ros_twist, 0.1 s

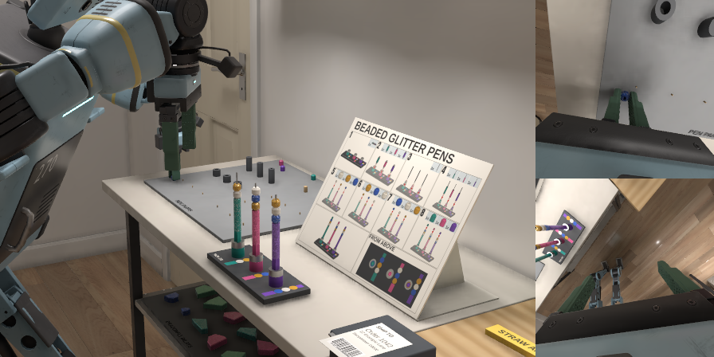R 424 -288 1134, 0 0 -100, 0 -100 0, 110. L 205 583 826, 1 0 -100, 58 -82 0, 15. Base. Camera 688 -1443 1454, -11 95 -30, 99 11 0

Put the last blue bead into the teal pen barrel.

right_twist: {linear: {x: 0.000, y: 0.000, z: 0.000}, angular: {x: 0.00, y: 0.00, z: 0.00}}
right_gripper: {position: 0.110}
left_twist: {linear: {x: 0.035, y: -0.064, z: 0.086}, angular: {x: 0.00, y: 0.00, z: 0.00}}
left_gripper: {position: 0.013}
cmd_vel: {linear: {x: 0.000, y: 0.000}, angular: {z: 0.00}}
